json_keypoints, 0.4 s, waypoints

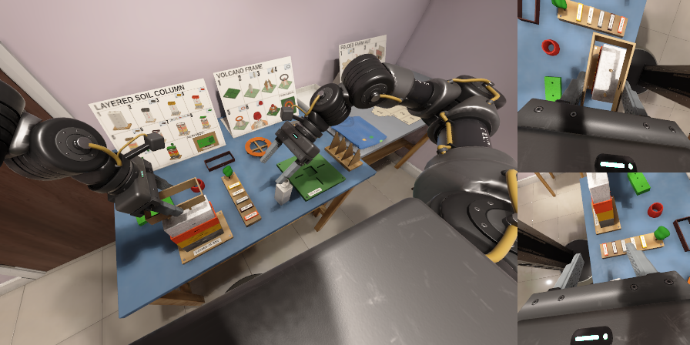R 377 -191 227, -5 71 -71, 100 8 1, 74. L 382 69 239, 3 -34 -94, -100 -9 0, 58. Base. Head -25 52. Camera 118 -32 596, 56 -26 -79, -42 -91 0
{"right": {"points": [382.6, -276.2, 312.0, 329.8, -194.9, 227.0, 423.5, -187.8, 227.5]}, "left": {"points": [378.3, 109.3, 352.0, 343.2, 65.2, 239.0, 421.1, 72.0, 239.2]}, "base": [0.0, 0.0, 0.000], "head": [-0.428, 0.906]}

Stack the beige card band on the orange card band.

{"right": {"points": [383.0, -275.8, 312.0, 330.2, -194.6, 227.0, 423.9, -187.5, 227.5]}, "left": {"points": [367.6, 101.4, 347.3, 332.9, 57.1, 234.9, 407.7, 63.2, 234.4]}}
